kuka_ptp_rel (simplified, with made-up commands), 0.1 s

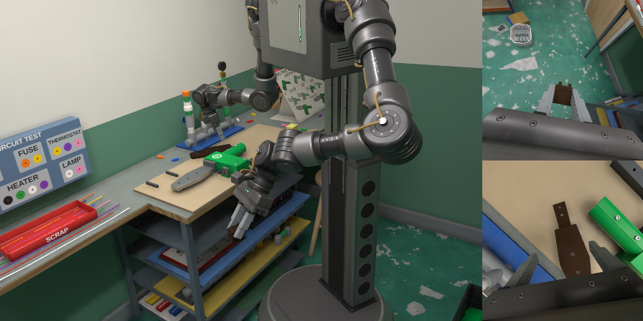R joints -8 11 54 89 7 -104 126, 155 -604 92, -26 4 -96, 14 99 0, 98. L joints 33 52 -71 114 -27 -60 102, 479 292 185, 58 0 -82, 0 -100 0, 30. Torso joints 945. Base. Camera 821 1154 797, -36 -84 -41, -90 43 -8

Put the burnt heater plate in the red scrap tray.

R: PTP_REL {A1 -0.05, A2 -0.03, A3 0.02, A4 0.10, A5 0.00, A6 -0.04, A7 -0.01}
L: PTP_REL {A1 0.03, A2 -0.04, A3 0.01, A4 -0.14, A5 0.00, A6 0.10, A7 -0.03}
L: GRIP(0.3)
SET_base({forward 0.7, left 0.0, turn_left 1.33})
